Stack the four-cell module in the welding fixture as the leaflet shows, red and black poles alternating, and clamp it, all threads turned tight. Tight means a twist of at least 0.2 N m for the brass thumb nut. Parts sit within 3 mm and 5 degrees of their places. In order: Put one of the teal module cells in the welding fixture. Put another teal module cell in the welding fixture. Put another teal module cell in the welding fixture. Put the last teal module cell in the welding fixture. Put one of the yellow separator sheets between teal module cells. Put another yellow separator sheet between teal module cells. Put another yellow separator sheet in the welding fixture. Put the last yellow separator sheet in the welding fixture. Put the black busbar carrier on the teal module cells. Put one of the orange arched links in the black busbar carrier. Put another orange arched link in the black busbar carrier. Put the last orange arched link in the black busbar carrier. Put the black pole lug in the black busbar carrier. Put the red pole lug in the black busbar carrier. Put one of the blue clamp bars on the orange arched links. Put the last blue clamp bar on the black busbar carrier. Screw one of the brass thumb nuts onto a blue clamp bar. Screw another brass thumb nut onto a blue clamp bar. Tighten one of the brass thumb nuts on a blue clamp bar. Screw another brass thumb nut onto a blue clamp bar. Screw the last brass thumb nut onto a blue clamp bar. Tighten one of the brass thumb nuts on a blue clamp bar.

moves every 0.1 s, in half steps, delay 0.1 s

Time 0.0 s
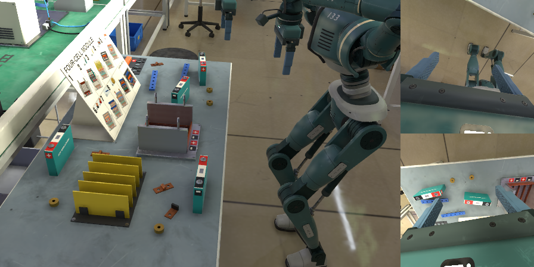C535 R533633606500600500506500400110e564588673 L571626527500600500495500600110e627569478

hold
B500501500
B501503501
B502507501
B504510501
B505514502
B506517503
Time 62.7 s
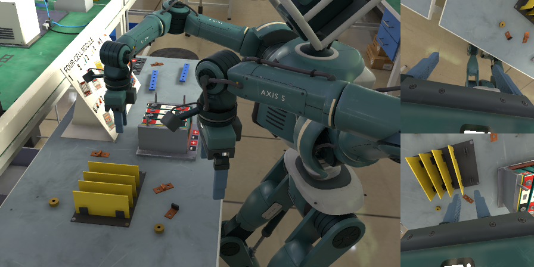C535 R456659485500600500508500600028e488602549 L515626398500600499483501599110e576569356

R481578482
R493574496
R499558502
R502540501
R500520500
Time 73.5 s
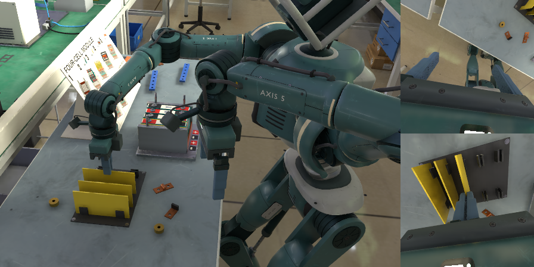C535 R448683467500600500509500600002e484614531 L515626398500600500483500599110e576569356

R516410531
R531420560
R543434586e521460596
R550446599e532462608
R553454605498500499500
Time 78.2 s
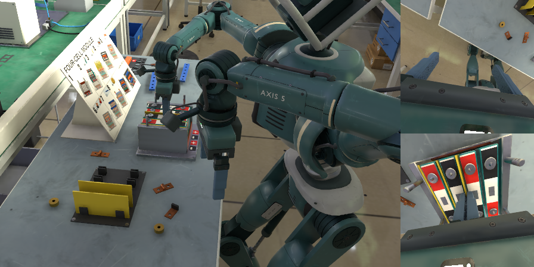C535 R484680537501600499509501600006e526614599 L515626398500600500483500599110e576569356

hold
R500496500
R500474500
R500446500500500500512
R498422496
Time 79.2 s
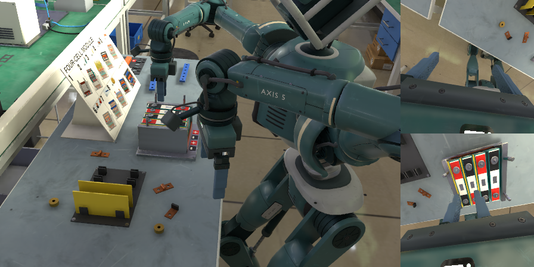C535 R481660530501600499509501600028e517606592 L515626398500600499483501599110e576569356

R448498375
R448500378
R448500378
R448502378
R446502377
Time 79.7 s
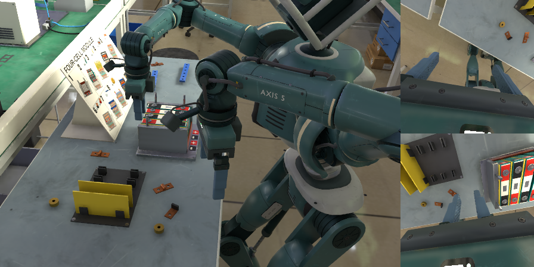C535 R466658496502600501509499600028e494601564 L515626398500600499483501599110e576569356

R446504377499498502500
R446510377
R450522385
R459544409
R470568439
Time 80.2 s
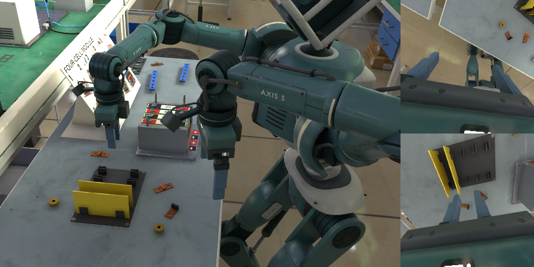C535 R453660464501600501508499600028e485603530 L515626398500600499483501599110e576569356

R482578472
R491576492
R497560503
R500544503
R499522502
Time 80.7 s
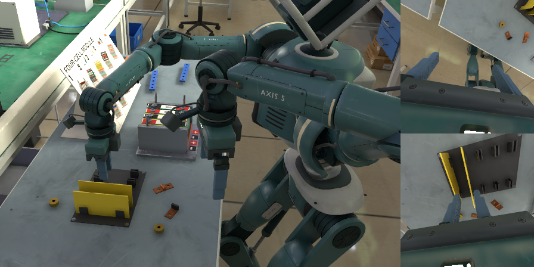C535 R449677456501600501508499600028e485613520 L515626398500600499483500599110e576569356

hold
hold
hold
R492518506499502502500
R484534513
R485538511
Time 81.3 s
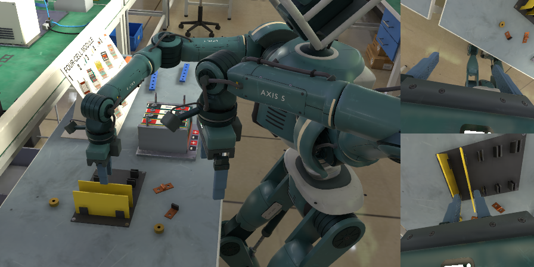C535 R449680456500600500508500600028e485615520 L515626398500600500483500599110e576569356

R491530505500500500472
R497518500
hold
hold
hold
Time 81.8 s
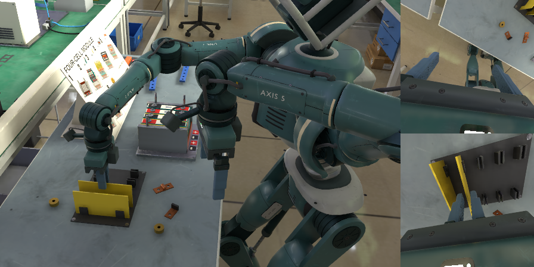C535 R446688458500600500509500600010e485619520 L515626398500600500483500599110e576569356

hold
R500496500
R500476500
R502450501e501464506
R502424501e501454508
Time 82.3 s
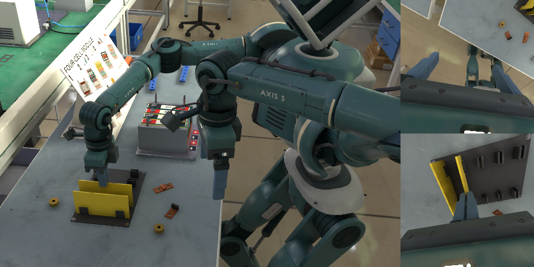C535 R446687458500600500509500600002e485618520 L515626398500600500483500599110e576569356

R504410508e501450514
R516412534
R529426566
R539442590
R546452604
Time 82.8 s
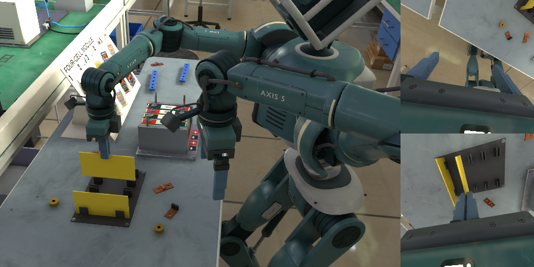C535 R449665465499600500509500600002e485605530 L515626398500600500483500599110e576569356

R548460611
R549462613503500500500
R550462612
R550462612
R550464612
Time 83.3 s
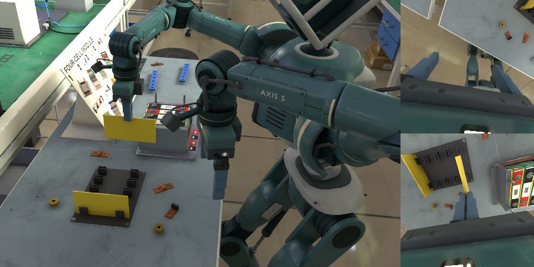C535 R460655490499600500509500600002e493599561 L515626398500600500483500599110e576569356

R551464613
R550464612
R550462612
R550464612e586512577
R550468612
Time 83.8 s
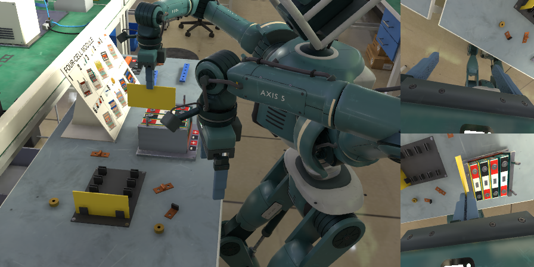C535 R475644522499600500509500600002e511600586 L515626398500600500483500599110e576569356

R545484602
R538504586
R523538553
R509566523
R501576506
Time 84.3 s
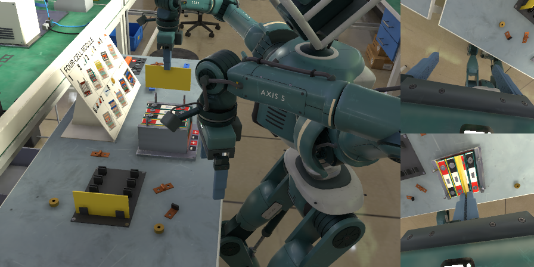C535 R485643545500600500509500600002e531608601 L515626398500600500483500599110e576569356

R499570502
R500554500
R500538500
R500518500
R500506500
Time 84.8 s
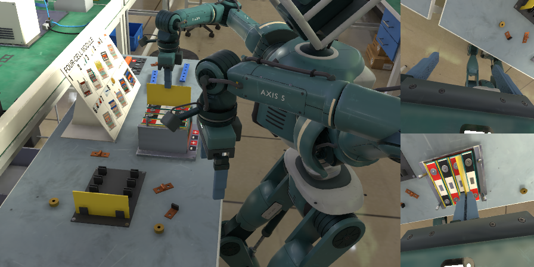C535 R485659546500600500509500600002e534612602 L515626398500600500483500599110e576569356

hold
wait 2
R497502500
R496504499
R497508500
R500510500
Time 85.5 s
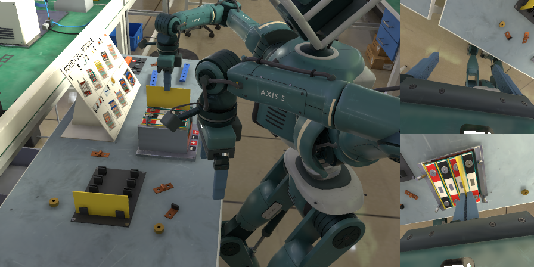C535 R485661545500600500509500600002e533612602 L515626398500600500483500599110e576569356

R500512500
R500512500
R500510500
R500506500
hold
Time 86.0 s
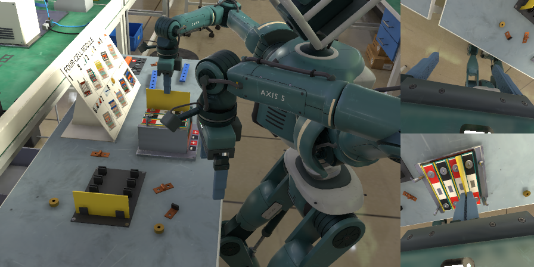C535 R485664546500600500509500600002e534613602 L515626398500600500483500599110e576569356

hold
hold
R500514500501500498500
R500528500
R500542500
R500550500
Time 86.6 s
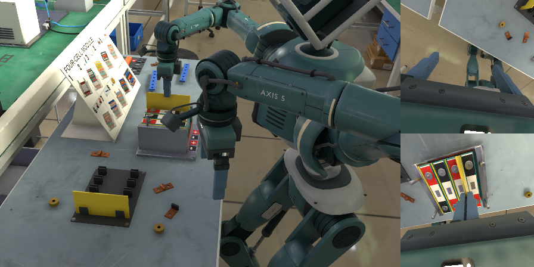C535 R485667546501600501509499600002e533613602 L515626398500600500483500599110e576569356

R500550500
R500544500
R500532500
R500522500
R500512500
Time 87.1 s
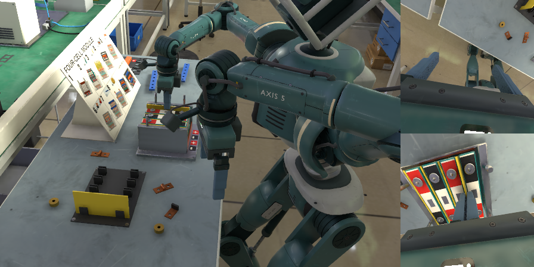C535 R485679546501600500509500600002e533615602 L515626398500600500483500599110e576569356

R500504500500500500514
hold
hold
hold
R500496500
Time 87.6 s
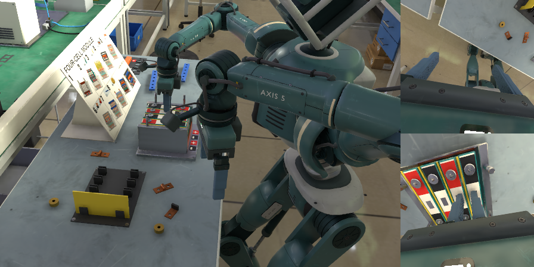C535 R485680546501600500509500600016e533615602 L515626398500600500483500599110e576569356

R500476500
R501452498500500500512
R498428496
R496416489e491478495
R485426459e460468482
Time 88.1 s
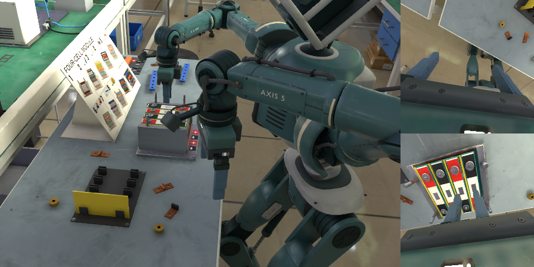C535 R485671545501600500509500600025e533614602 L515626398500600500483500599110e576569356

R473446426e425458458
R462470398e404460440
R457486386e400464427
R458496382497500500500
R457500380
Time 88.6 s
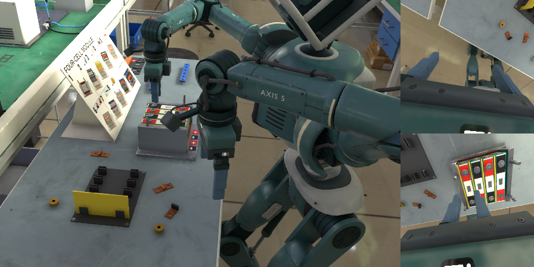C535 R477658526501600501509499600028e514604590 L515626398500600499483500599110e576569356

R457500380
R457502380
R458502382
R458502382e449490390
R457500383
